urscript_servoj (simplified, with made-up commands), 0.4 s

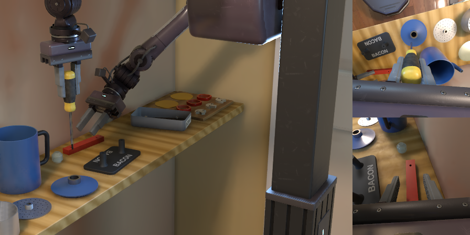R joints 59 27 -110 52 -8 39 -130, 557 -56 903, 11 81 -57, 99 -13 0, 46. L joints 106 42 -118 116 -69 3 143, 418 168 1098, 0 0 -100, 31 95 0, 28. Torso joints 927. Base. Camera -477 1169 1500, 48 -81 -33, -86 -52 1
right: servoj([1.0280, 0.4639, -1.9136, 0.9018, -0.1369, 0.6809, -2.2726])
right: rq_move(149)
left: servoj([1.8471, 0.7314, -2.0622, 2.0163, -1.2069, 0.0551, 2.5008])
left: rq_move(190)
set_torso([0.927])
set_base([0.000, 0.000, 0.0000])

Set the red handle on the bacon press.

right: servoj([0.9499, 0.3398, -1.9136, 0.6936, -0.1015, 0.7478, -2.2795])
left: servoj([1.8477, 0.7313, -2.0617, 2.0174, -1.2074, 0.0553, 2.5018])
left: rq_move(255)
set_base([0.000, 0.000, -0.0001])
